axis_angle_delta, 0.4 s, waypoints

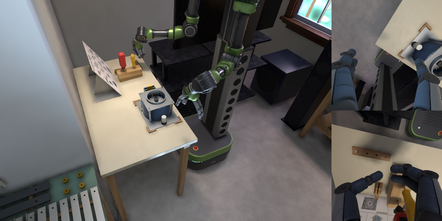R 418 -458 917, -2 0 -100, -30 96 0, 14, tips 0 -16 129, 12 15 131, -12 15 130. L 402 341 1040, 0 0 -100, 50 -86 1, 126, tips 0 75 146, 12 -74 146, -12 -74 147. Base. Camera 857 1047 1867, -29 -64 -71, -91 41 1

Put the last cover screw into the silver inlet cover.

right position: 0.5 -10.9 -7.3; rotation: 0.02 -0.10 -0.99 7.1; gripper: 1.5; thumb: 0.0 0.0 0.0; index: 0.0 0.0 0.0; middle: 0.0 0.0 0.0
left position: 0.0 -0.1 0.0; gripper: 12.6; thumb: 0.0 0.0 0.0; index: 0.0 0.0 0.0; middle: 0.0 0.0 0.0
